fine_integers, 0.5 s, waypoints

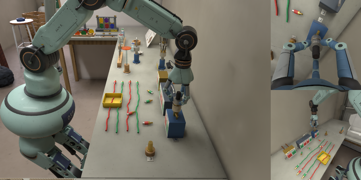R 561 -68 174, 0 0 -100, 100 0 0, 30, tips 0 -22 145, 20 10 145, -21 12 145. Camera 459 -748 618, -9 85 -52, 99 11 0
56108,-6837,17357,-22218,-22168,27,3040,0,-2220,14494,2048,1014,14498,-2145,1192,14514

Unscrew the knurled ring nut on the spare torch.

56298,-7045,17364,-7191,-30576,-51,1559,0,445,12972,-1471,-641,12007,1504,-719,11843
